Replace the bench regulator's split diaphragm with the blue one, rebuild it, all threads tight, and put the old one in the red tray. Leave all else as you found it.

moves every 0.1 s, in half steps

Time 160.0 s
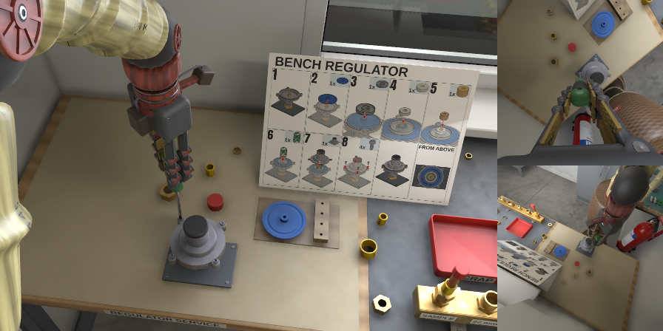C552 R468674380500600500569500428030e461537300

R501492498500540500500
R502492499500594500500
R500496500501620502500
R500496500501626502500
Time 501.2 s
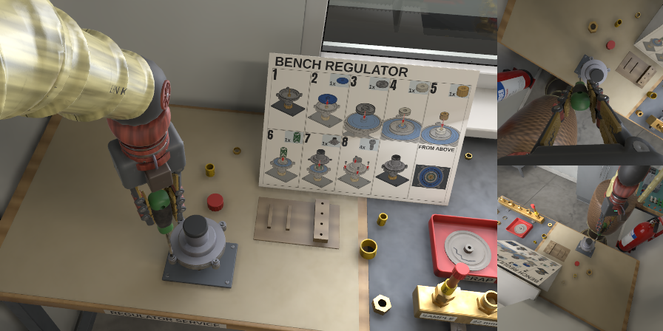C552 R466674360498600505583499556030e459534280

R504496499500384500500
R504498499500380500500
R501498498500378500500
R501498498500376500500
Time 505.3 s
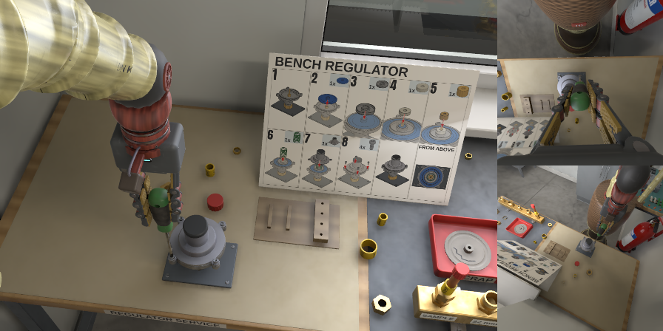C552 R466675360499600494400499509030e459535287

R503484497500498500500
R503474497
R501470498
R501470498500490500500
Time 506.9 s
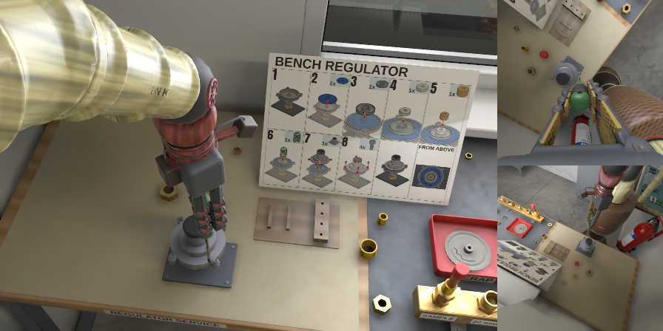C552 R484672356504600503560500420030e460533278

R511496503501418498500
R504496499500462500500
hold
hold
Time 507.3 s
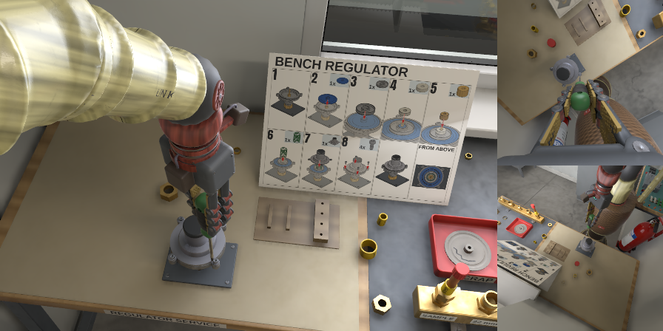C552 R485671356503600504579500439030e460533278

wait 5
R502498499
R505502503502498499500
R508508506
R507508504
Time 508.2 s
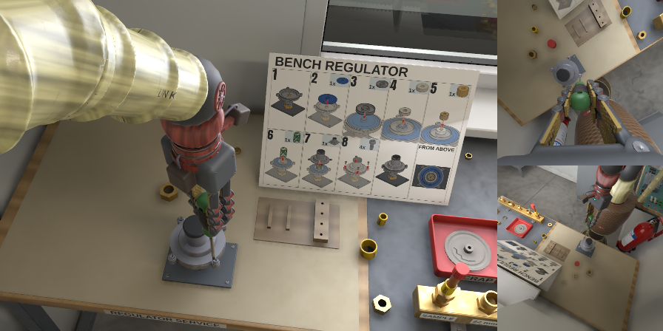C552 R486672357503600504580500439030e461533280

R504506501
R501504498
R501506498
hold
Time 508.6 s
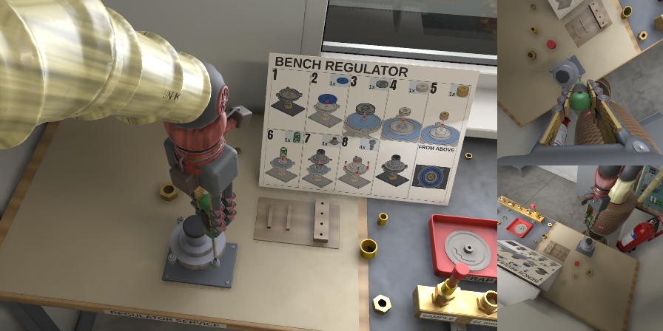C552 R486674358503600504580500439030e461534281

hold
hold
R499500498500546500500
R499502498500592500500
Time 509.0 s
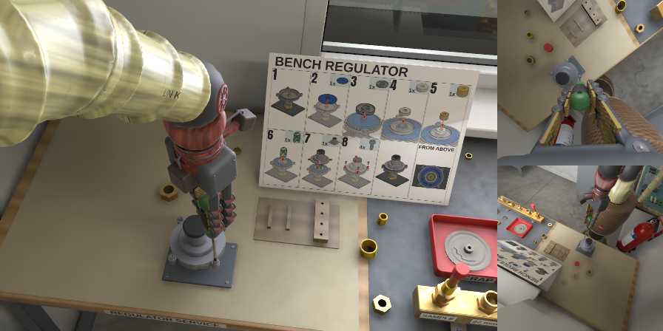C552 R486674358504600503566500425030e462534282

R499502498500616500500
R501502498501620502500
R501500498501622502500
R501500498501622502500
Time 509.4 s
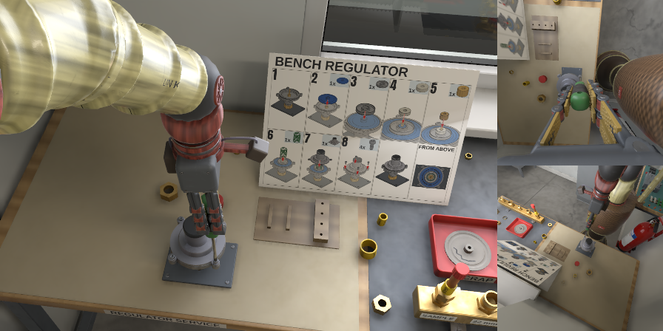C552 R486674358505600499487499401030e462534284

R501500498501622502500
R502500499501622502500
R502500499501622502500
R499500498502622499500
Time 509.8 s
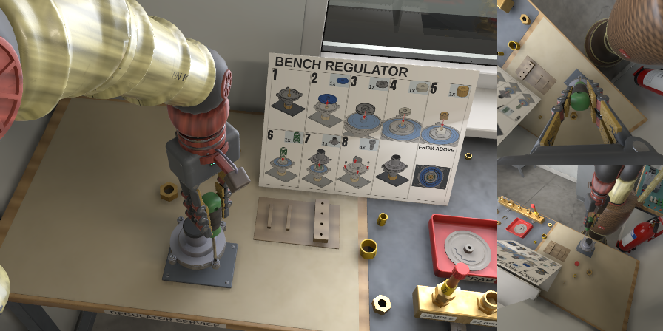C552 R486674358502600495417499445030e463535287

R499500498502622499500
R501500498502622499500
R502500499502622501500
R504500499502622499500
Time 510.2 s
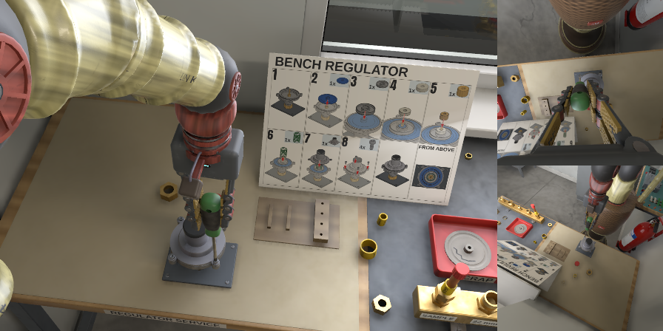C552 R486674358498600495404499527030e464535288

R502500499500624500500
R501500498502622499500
R501500498502622499500
R503500497502622499500
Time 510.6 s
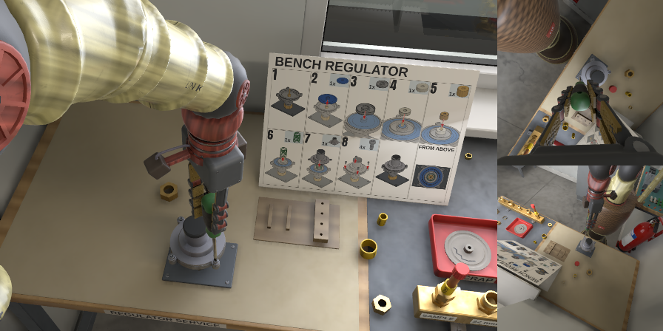C552 R486675358494600498458499591030e464535287

R501500498500622500500
R501500498500622500500
R501500498499622498500
R501500498500622500500
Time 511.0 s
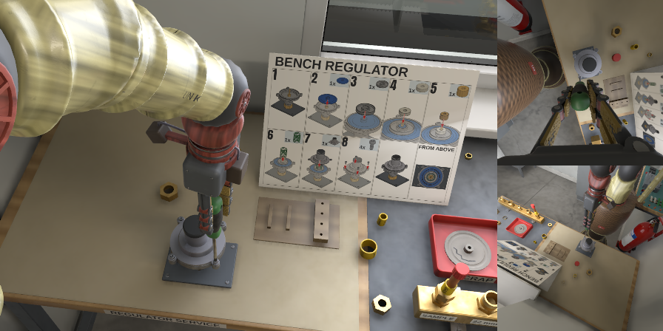C552 R486675358495600503541500591030e463534284

R501500498500622500500
R501500498500622500500
R501500498500620500500
R501500498500616500500
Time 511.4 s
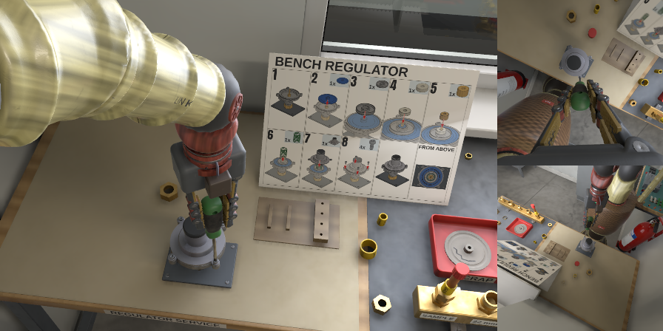C552 R486675358498600505595500530030e462534282

R501496498499580498500
R501492498
R501490498500470500500
R501492498502418499500
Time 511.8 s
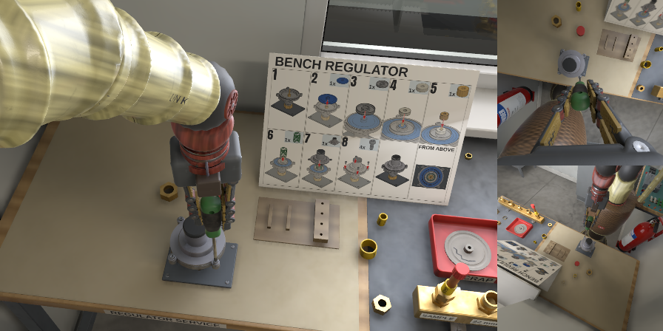C552 R486674358499600505598500522030e462534281

R501496498502388499500
R501498498499382498500
R501498498499380498500
R502496499499376498500
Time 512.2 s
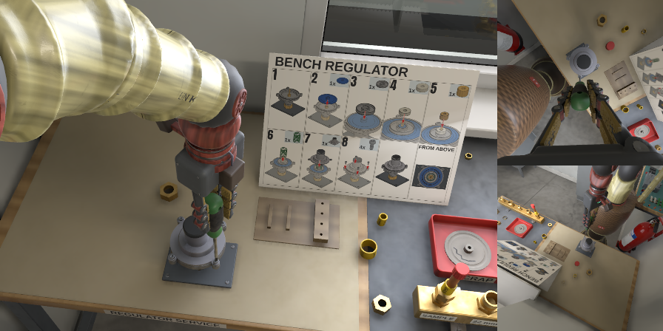C552 R487674358496600503549499587030e463534283

R501496498500374500500
R499496498500374500500
R499498498502374499500
R499498498501374498500
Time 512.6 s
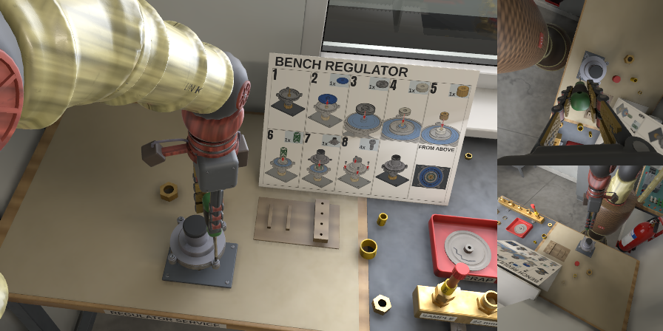C552 R486674358495600499463499593030e464535285

R499498498499374498500
R499496498499374498500
R501496498500374500500
R501496498500376500500
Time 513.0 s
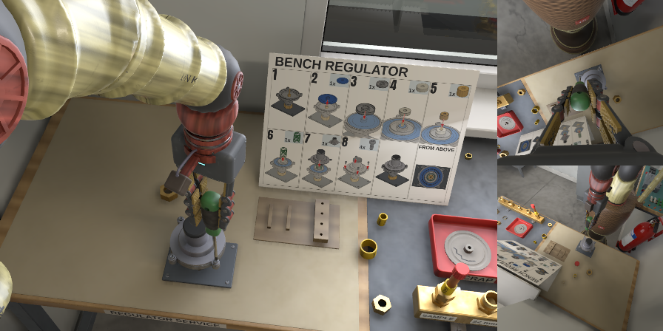C552 R486674358498600495404499529030e464535287

R501498498500376500500
R499498498501374498500
R499500498502374499500
R499500498502374499500
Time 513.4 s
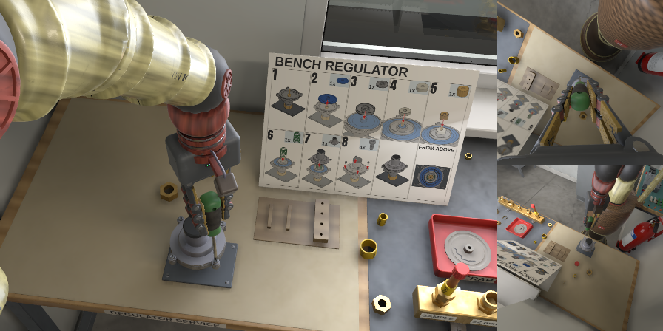C552 R486674358502600496417500444030e463535286

R501502498500374500500
R501502498501374498500
R501502498501376498500
R499502498501376498500
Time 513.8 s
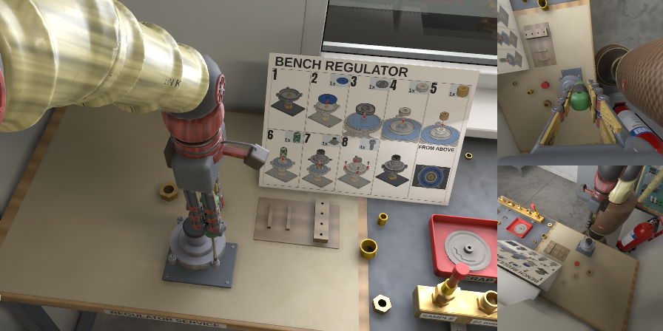C552 R486674358505600499491500400030e462534284

R501502498501406498500
R501502498500452500500
hold
hold
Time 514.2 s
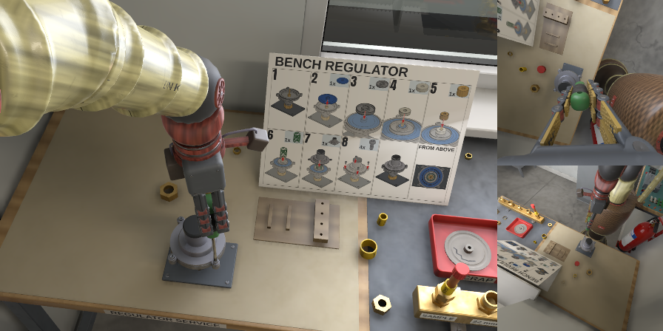C552 R486675358505600501523499403030e462534284

R501500498502510499500
R499500498502550499500
R499500498500596500500
R502500499501622502500
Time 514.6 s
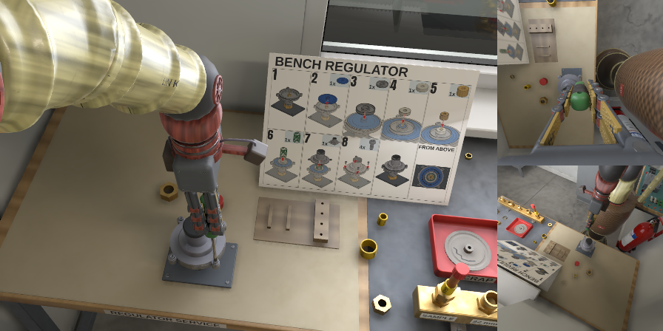C552 R486675358506600498481499402030e462534285

R502500499501628502500
R501500498502628501500
R501500498502628499500
R501500498502630501500
